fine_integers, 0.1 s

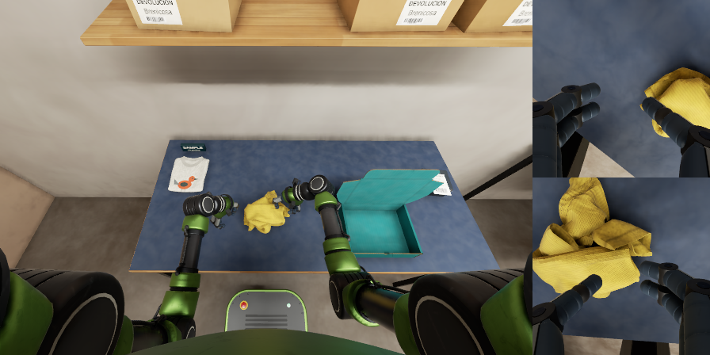R 496 -77 97, 1 22 -97, -14 -96 -22, 40, tips 0 -29 145, 12 28 146, -12 28 146. L 440 161 121, 0 0 -100, 70 -71 0, 45, tips 0 31 145, 12 -30 147, -12 -30 147. Base. Head 0 58. Camera 102 0 980, 53 0 -85, 0 -100 0
49641,-7652,9698,-29077,2052,32,4013,0,-2940,14544,1152,2783,14646,-1151,2783,14645,44010,16127,12066,-29022,-11897,-8,4487,0,3150,14535,1151,-3047,14651,-1152,-3047,14652,0,0,0,17,10120

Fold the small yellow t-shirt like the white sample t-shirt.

49520,-7113,7840,-28792,636,114,3991,0,-2913,14507,1151,2821,14653,-1151,2821,14653,43993,16133,12065,-29020,-11897,1,4485,0,3138,14496,1152,-3095,14644,-1152,-3095,14644,0,-9,0,10,10121
